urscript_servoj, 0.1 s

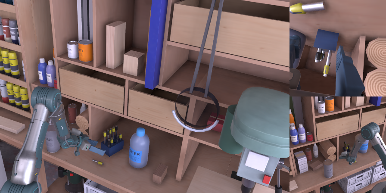R joints -62 40 123 46 -42 -10, 421 482 76, 74 37 -56, -40 91 7, 90. Torso joints 248. Camera 185 -864 1204, 32 81 -49, 94 -33 8
servoj([-1.0837, 0.6896, 2.1438, 0.7994, -0.7418, -0.1823])
rq_move(0)
set_torso([0.248])

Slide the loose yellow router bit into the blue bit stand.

servoj([-1.0354, 0.6196, 2.1799, 0.7179, -0.6156, -0.0206])
rq_move(11)
